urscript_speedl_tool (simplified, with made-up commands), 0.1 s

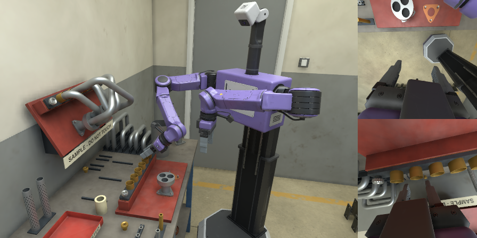R -157 595 1051, -74 65 14, -19 0 -98, 42. L 129 472 912, 0 100 0, 38 0 92, 81. Base. Camera 1523, 1 36 93, 100 -2 0

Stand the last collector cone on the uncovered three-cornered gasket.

right: speedl(in_tool([-0.149, -0.124, -0.109, -0.11, 0.60, 0.03]), a=5)
right: rq_move(141)
left: speedl(in_tool([0.000, 0.000, 0.000, 0.00, 0.00, 0.00]), a=5)
left: rq_move(35)
set_base([0.000, 0.000, 0.00])
